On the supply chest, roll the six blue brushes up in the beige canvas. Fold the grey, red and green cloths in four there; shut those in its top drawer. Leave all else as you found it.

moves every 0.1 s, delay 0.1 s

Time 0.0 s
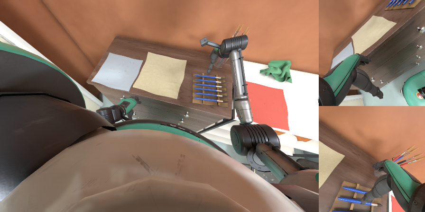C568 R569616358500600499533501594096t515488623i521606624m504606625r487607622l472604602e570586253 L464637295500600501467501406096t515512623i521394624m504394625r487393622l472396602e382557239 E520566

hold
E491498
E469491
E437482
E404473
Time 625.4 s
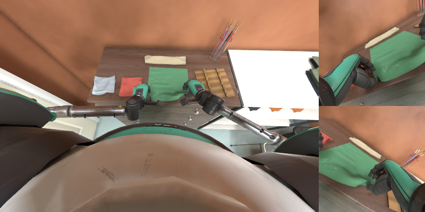C568 R535629320484596523494475597028t515525625i521568626m504567625r487568622l471570610e610575231 L483631318513596526506525403027t515475625i521434626m504433626r487432622l471429610e395571268 E506566

R500497497r500504500 L499497497t500501500m500497500
R500498497l501503500 L499498498r500497500
L500499499
hold
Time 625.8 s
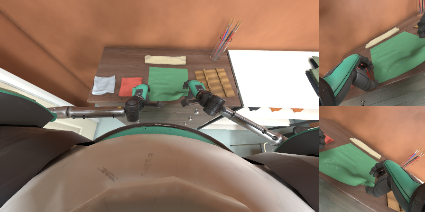C568 R535628319484596523494475597038t515520625i521573625m504573625r487574622l472575609e610574230 L482630317513596526507525403038t515480625i521427625m504427625r487426621l472424609e395571267 E506566

hold
hold
R503491500499500501500 L498491501498501500500
R506484500498501500500 L496483502497502500500
R506483501496502499500 L496480504496502501500e493486506
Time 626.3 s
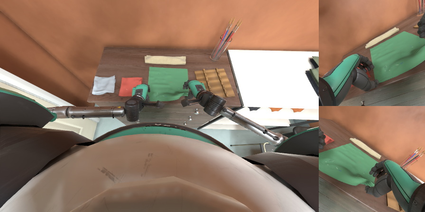C568 R536627319483596523494476597038t515520625i521573625m504573625r487574622l472576609e611573230 L482629317514596524506524403038t515480625i521427625m504427625r488426622l472424609e394570268 E506566

R506485502495503498500 L497483505495502502500e496488508
R505489506495504497500 L499486510494503503500e499491510
R504493510494504496500 L501490514494503504500e503494513
R503495515494504495500 L502492520494503505500
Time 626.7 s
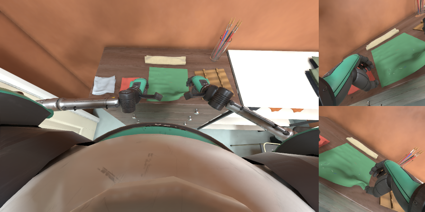C568 R538621320487598517497482598038t515520625i521573625m504573625r487574622l472576609e612571234 L481621319512598517502517401038t515480625i521427625m504427625r488426622l472424609e392566271 E506566

R503495519494504495500 L503493525495503506500
R503496522494504495500 L504494529495503505500
R503497523495504495500 L504496531495503505500
R502498521496503496500e488503522 L503498528495502504500
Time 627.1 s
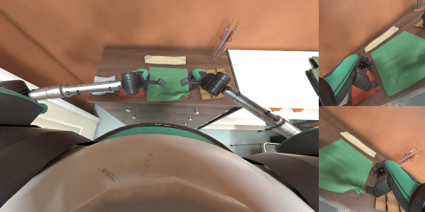C568 R540619327495599508502492600038t515520625i521573625m504573625r487574622l472576609e607575242 L482618329504600508497509400038t515480625i521427625m504427625r488426622l472424609e396564278 E506566

R501499517497502497500 L503498522497501503500
R501499509498501498500 L502499512499501501500
hold
L500499499500500500500
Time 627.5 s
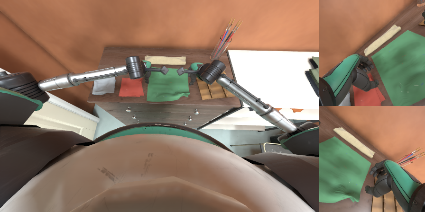C568 R541619334500600503505497600038t515520625i521573625m504573625r487574622l472576609e603576250 L483618338500600503494503400038t515480625i521427625m504427625r488426622l472424609e400564283 E506566

L500499499
hold
R500501501 L500501500
R500506502 L500506502
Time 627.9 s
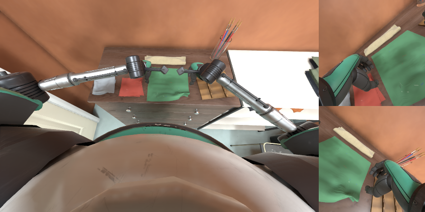C568 R541619334500600503505497600038t515520625i521573625m504573625r487574622l472576609e603576250 L483618339500600503494503400038t515480625i521427625m504427625r488426622l472424609e401564283 E506566

R499511503499500500500 L500512503499500500500
R499515503499501500500 L501515504
R499517504499501500500 L502517505
R500518505 L502518505499501500500
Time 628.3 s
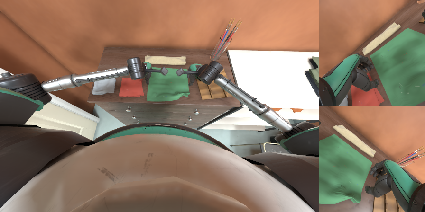C568 R541623335500600502506498600038t515520625i521573625m504573625r487574622l472576609e602578250 L483622340500600502494502400038t515480625i521427625m504427625r488426622l472424609e402565283 E506566

R499517505499500500500 L501517505
R499515504 L501515504499500500500e504502503
R500511503499501500500 L501512503
R500506501
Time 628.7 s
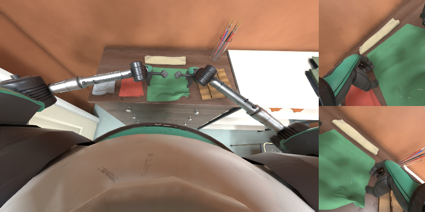C568 R540630337500600501506499600038t515520625i521573625m504573625r487574622l472576609e599580251 L484630342500600500493500400038t515480625i521427625m504427625r488426622l472424609e404567283 E506566

L500501500
hold
hold
R500502500 L500503500
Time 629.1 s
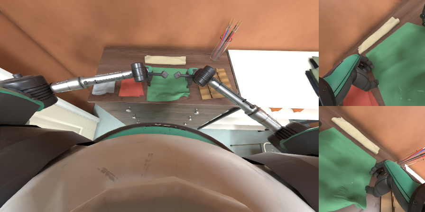C568 R540632337500600500507500600038t515520625i521573625m504573625r487574622l472576609e598580251 L484631342500600500494500400038t515480625i521427625m504427625r488426622l472424609e404567283 E506566

R500505501 L500505501
R500507501 L500506500
R500506500 L500506500
R499506499 L500506500
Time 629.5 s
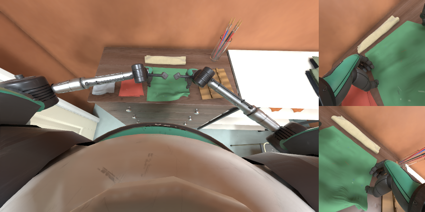C568 R540634337500600500507500600038t515520625i521573625m504573625r487574622l472576609e598581250 L484634342500600500494500400038t515480625i521427625m504427625r488426622l472424609e405568283 E506566

R499506500 L499505500
L500503500
L500501500
R500500499
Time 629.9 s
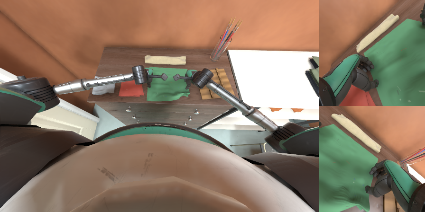C568 R540636338500600500507500600038t515520625i521573625m504573625r487574622l472576609e597581250 L484635342500600500494500400038t515480625i521427625m504427625r488426622l472424609e405569283 E506566

hold
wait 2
R500500500 L500500500
R500502500 L500502500
R500503500 L500503500
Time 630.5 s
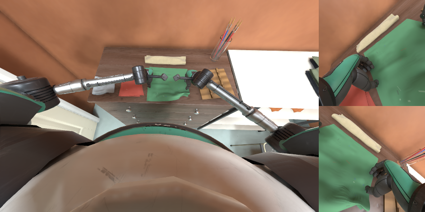C568 R540636337500600500507500600038t515520625i521573625m504573625r487574622l472576609e597581250 L484635342500600500494500400038t515480625i521427625m504427625r488426622l472424609e405569283 E506566

R500503500 L500503500
R500503500 L500504500
R500504500 Li501500500
R500504500500500499500
